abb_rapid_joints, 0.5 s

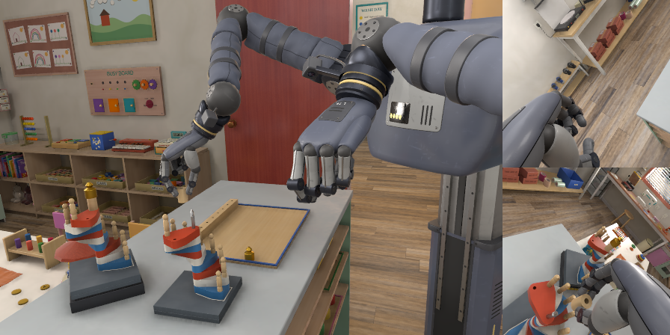R joints -45 128 28 127 56 -64 113, 485 -316 266, 0 0 -100, 84 -55 0, 13, tips 15 33 124, 24 61 125, 6 62 125, -10 43 56, -22 42 51. L joints 84 38 -73 131 57 -108 92, 453 115 353, 0 0 -100, -98 -18 0, 9, tips 18 -30 106, 18 -64 107, 7 -44 74, -10 -40 66, -22 -39 59. Torso joints 796. Base. Camera 782 494 541, -49 -83 -26, -85 52 -5
T_ROB_R: MoveAbsJ [-45.3,127.9,27.6,126.7,56.3,-63.7,112.6], vmax, fine, tool0;
T_ROB_R: g_MoveTo 13.2;
T_ROB_R: Set_thumb [14.6,33.3,123.8];
T_ROB_R: Set_index [23.5,61.4,124.6];
T_ROB_R: Set_middle [5.9,61.6,124.7];
T_ROB_R: Set_ring [-10.5,42.8,56.0];
T_ROB_R: Set_little [-22.0,41.9,50.9];
T_ROB_L: MoveAbsJ [84.3,37.9,-72.8,130.7,57.4,-108.4,92.5], vmax, fine, tool0;
T_ROB_L: g_MoveTo 9.1;
T_ROB_L: Set_thumb [17.7,-29.6,106.2];
T_ROB_L: Set_index [17.6,-63.9,107.5];
T_ROB_L: Set_middle [6.5,-43.6,73.8];
T_ROB_L: Set_ring [-10.0,-40.4,65.8];
T_ROB_L: Set_little [-21.8,-39.4,59.1];
Set_torso [795.9];
Set_base [0.0,0.0,0.0];

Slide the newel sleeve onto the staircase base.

T_ROB_R: MoveAbsJ [-46.6,130.9,29.6,128.9,55.9,-63.1,113.0], vmax, fine, tool0;
T_ROB_R: g_MoveTo 0.0;
T_ROB_R: Set_thumb [14.6,42.4,120.9];
T_ROB_R: Set_index [22.9,57.3,123.5];
T_ROB_R: Set_middle [5.9,56.5,122.7];
T_ROB_R: Set_ring [-10.6,42.9,55.9];
T_ROB_R: Set_little [-21.3,41.1,50.7];
T_ROB_L: g_MoveTo 9.4;
T_ROB_L: Set_thumb [17.7,-29.3,106.3];
T_ROB_L: Set_index [17.6,-63.9,107.3];
T_ROB_L: Set_middle [6.5,-43.7,73.6];
T_ROB_L: Set_ring [-10.0,-40.5,65.6];
T_ROB_L: Set_little [-21.4,-39.9,58.8];
